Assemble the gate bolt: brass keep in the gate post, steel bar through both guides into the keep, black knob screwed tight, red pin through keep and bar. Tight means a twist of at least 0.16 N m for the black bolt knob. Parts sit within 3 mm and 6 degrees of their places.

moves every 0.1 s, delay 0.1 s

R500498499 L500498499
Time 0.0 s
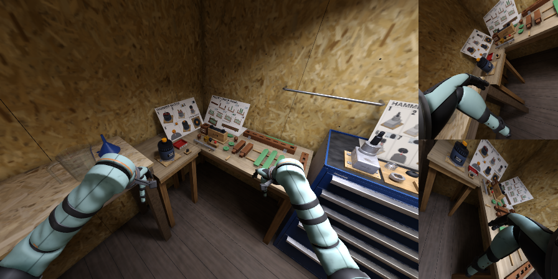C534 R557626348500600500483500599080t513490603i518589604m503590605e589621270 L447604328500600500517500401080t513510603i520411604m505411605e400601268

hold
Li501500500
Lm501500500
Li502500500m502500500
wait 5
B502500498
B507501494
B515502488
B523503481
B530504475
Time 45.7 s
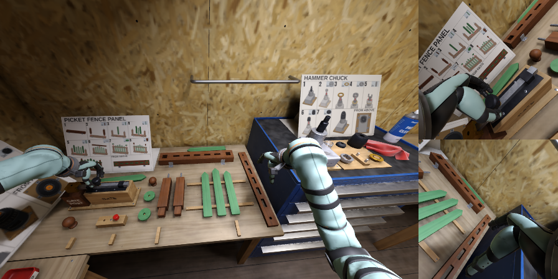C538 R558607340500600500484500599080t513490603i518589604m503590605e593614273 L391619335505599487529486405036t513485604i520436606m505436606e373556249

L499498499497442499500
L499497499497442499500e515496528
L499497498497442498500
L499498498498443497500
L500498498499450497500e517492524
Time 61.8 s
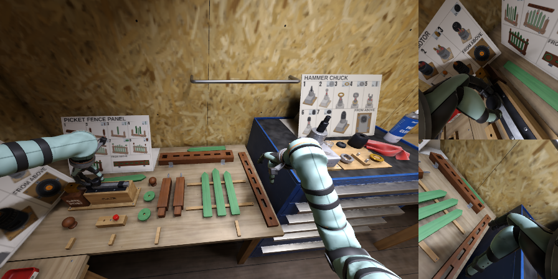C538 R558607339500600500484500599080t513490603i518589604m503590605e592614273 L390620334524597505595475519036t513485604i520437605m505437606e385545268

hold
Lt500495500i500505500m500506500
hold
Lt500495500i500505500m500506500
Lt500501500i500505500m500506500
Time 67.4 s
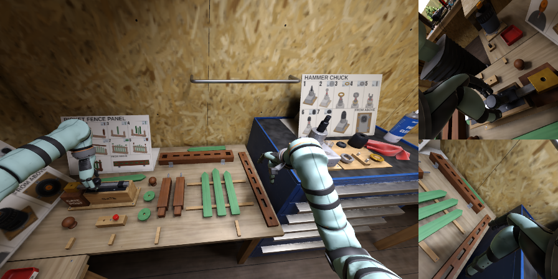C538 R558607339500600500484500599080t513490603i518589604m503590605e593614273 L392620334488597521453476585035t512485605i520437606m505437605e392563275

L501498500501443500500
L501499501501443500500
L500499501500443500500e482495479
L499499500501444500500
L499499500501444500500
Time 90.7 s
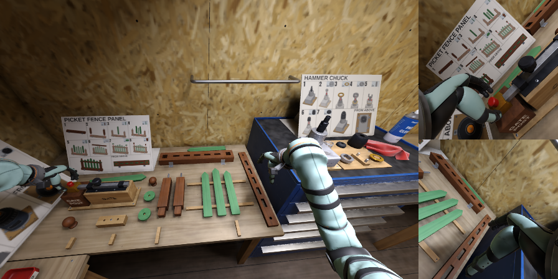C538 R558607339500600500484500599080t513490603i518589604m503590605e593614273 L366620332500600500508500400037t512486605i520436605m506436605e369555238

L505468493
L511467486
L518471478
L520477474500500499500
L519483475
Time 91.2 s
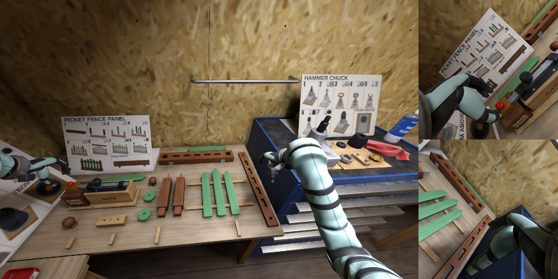C538 R558607339500600500484500599080t513490603i518589604m503590605e593614273 L372604325500600501508501400037t512486605i520436605m506436605e368543228

L515489481
L510493488
L506496494
hold
hold
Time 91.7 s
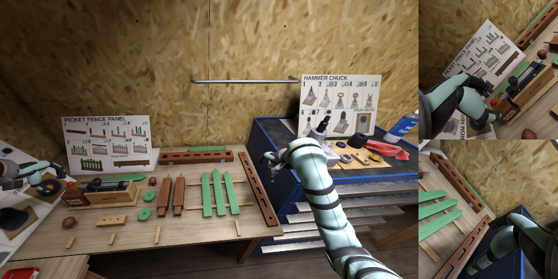C538 R558607340500600500484500599080t513490603i518589604m503590605e593614273 L377600318500600501508501400037t512486605i520436605m506436605e368539223

hold
L501498498
hold
hold
hold
hold
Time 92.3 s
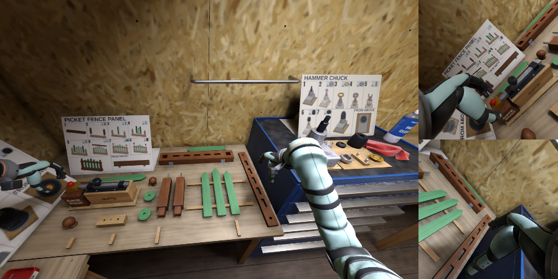C538 R558607340500600500484500599080t513490603i518589604m503590605e593614273 L377600318501600501508501400037t512486605i520436605m506436605e369539223

hold
hold
hold
hold
hold
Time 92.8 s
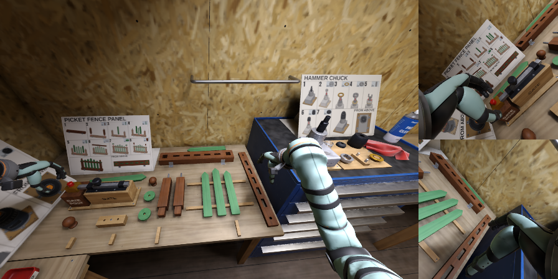C538 R558607340500600500484500599080t513490603i518589604m503590605e593614273 L378600318501600501508501400037t512486605i520436605m506436605e369539223

done
